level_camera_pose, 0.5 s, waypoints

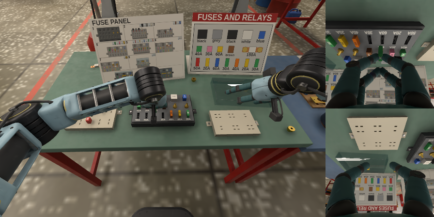R 294 372 345, -1 87 50, -100 0 -2, 41, tips 18 -29 131, 19 29 131, -19 66 131, -19 -66 131. L -29 435 376, 1 87 50, -100 2 -1, 2, tips 18 10 129, 19 -8 130, -19 -4 130, -19 5 130. Base. Head 0 52. Camera 542, 0 78 62, 100 0 0
R574593336499587550400500498041t500500500i500500500m500500500r500500500 L493609344501587550400502499002t500500500i500500500m500500500r500500500 B500500500 E500500

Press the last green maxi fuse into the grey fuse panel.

R573593336499587550400500498041t500499500 L500615344502586550400503500000t500475485i500537470m500537468r500464470
